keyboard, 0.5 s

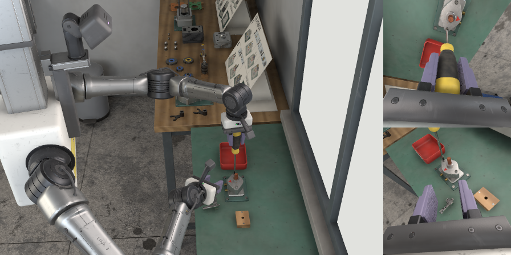R 26 1125 1119, 49 42 76, 84 0 -54, 36. L 110 1074 1280, -1 100 0, -98 -1 -18, 29. Base. Camera 1280, -2 62 78, 100 4 0

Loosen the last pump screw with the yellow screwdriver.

L> r10 e6 x29
